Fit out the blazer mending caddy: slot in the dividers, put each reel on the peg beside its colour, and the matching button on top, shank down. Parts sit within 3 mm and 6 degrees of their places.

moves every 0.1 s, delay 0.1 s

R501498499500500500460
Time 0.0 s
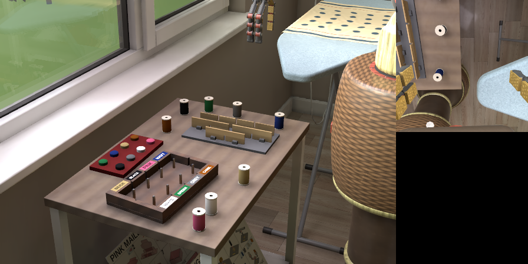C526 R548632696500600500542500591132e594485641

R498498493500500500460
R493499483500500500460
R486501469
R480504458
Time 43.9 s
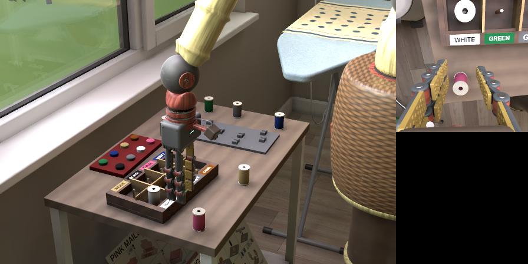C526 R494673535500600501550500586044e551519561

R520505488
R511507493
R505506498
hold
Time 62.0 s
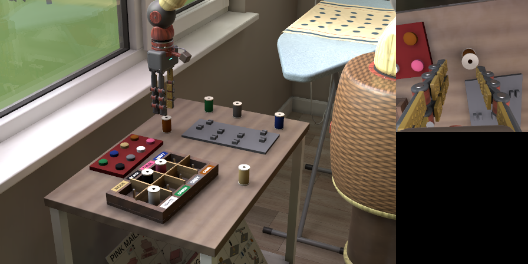C526 R473674658500600500551500586044e542529632

R501508505
R502503500
hold
hold
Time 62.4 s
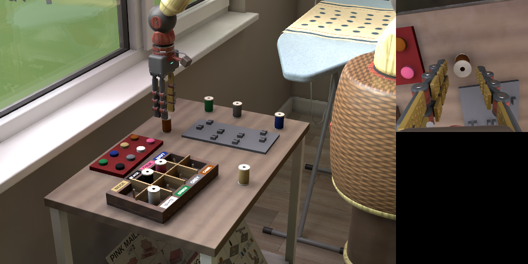C526 R473677659500600500551500586044e541531633

hold
R500504501
R500508502
R501510501
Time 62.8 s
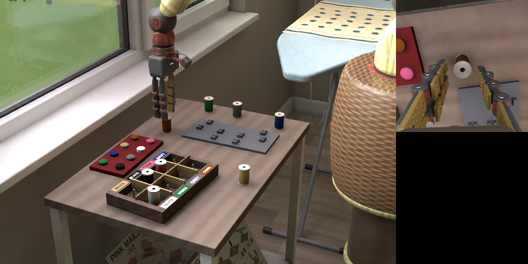C526 R473679660500600500551500586044e541533633

R501508501499500500477
R501505500
R501503501
Re494503502
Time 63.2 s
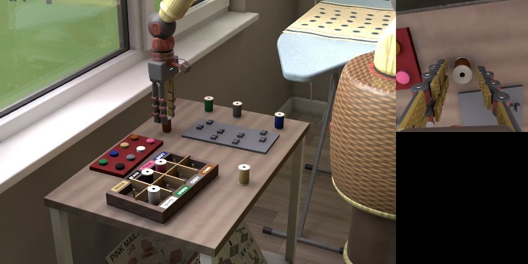C526 R473682660500600500550500586043e540536634

hold
R501498500
hold
hold
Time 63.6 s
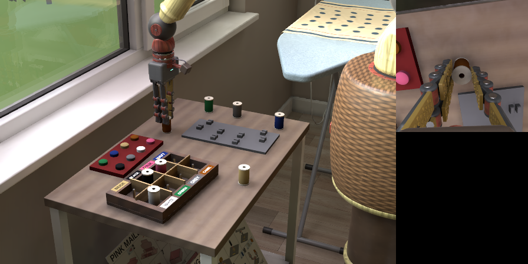C526 R473682660500600500551500586028e539535634

R501498500500500501492
hold
hold
R502488499
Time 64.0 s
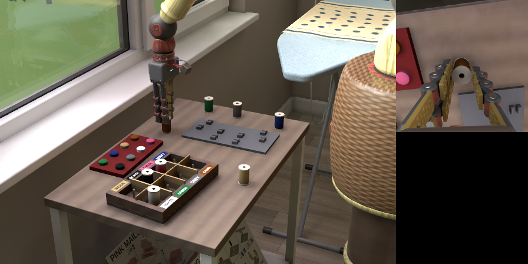C526 R473682660499600500551501586028e539535634

R503478495
R506470483
R512470469500500499500
R514476459
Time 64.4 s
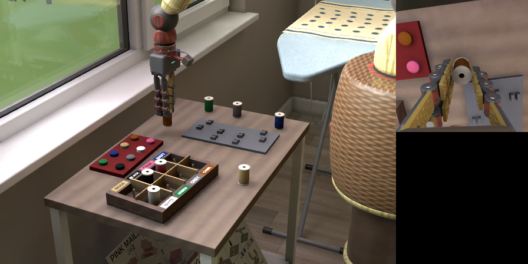C526 R475672653499600500551500586028e543525629

R516485452
R517493450
R516495450
R517497450
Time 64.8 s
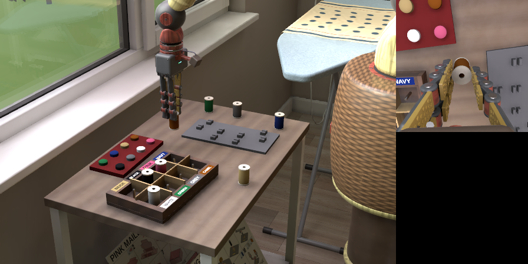C526 R482668631500600500551500586028e546516616

R517498450
R518499450
R517498450
R516498451
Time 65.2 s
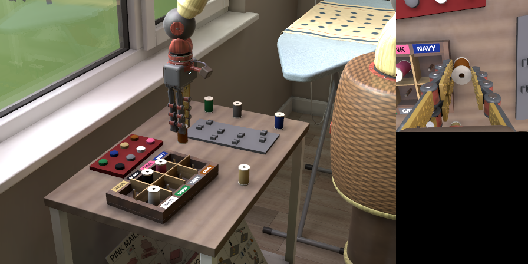C526 R489668609500600500551500586028e549512604

R516498454
R513499462
R510501473
R506504485
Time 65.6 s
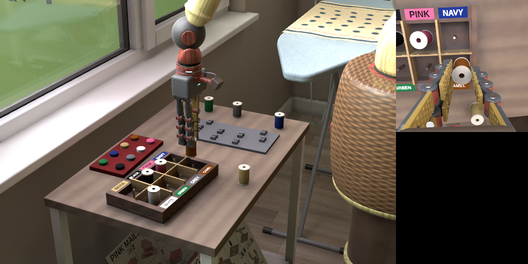C526 R494668592500600500551500586028e551511594

R503505494
R501503499
hold
hold
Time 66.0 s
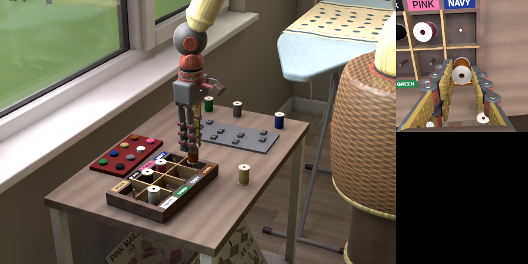C526 R495670590500600499551500586028e550512593

hold
hold
R501500501
R500503502
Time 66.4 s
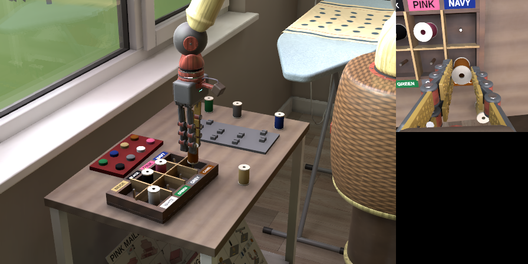C526 R495670590500600500551500586028e550512593

R501508501
R501511500
R502513500
R502513501
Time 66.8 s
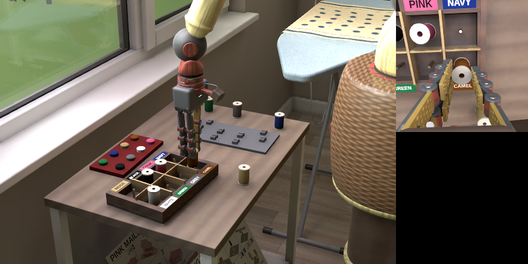C526 R494676590501600500551500586028e547516593

R501510501500500501500
R501506501
R502502500
hold
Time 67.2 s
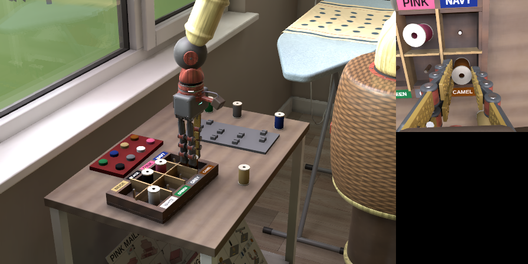C526 R495679590500600500551500586028e546518593

R501498500
hold
R501499501500500500516
hold
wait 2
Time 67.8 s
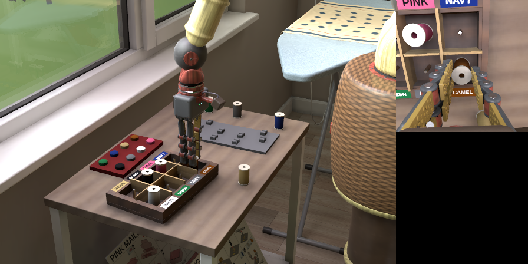C526 R494680590500600500551500586029e546519593

R501498500
hold
hold
hold
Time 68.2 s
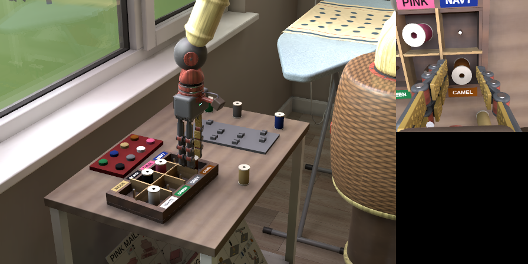C526 R494680590500600500551500586044e546519593

R502488502
R503478506
R508475521
R515481537
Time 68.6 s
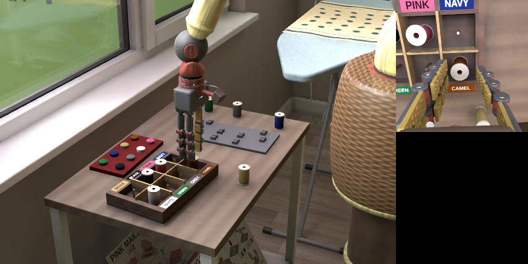C526 R497672596500600500551500586044e549513596

R518489547
R520496551
R520498552
R520498552
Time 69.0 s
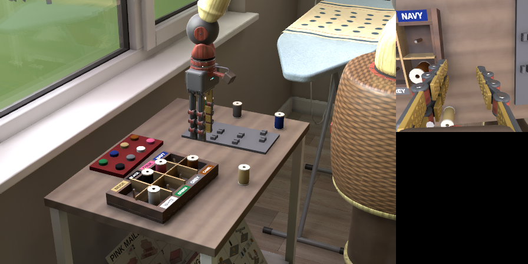C526 R504670616500600499551501586044e554509609

R520498553
R521499553
R520499553
R520499553
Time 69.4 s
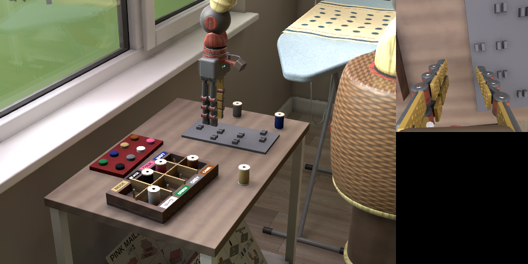C526 R513670642499600499551501586044e559508623

R520499553
R520499553
R520499553
R520499553
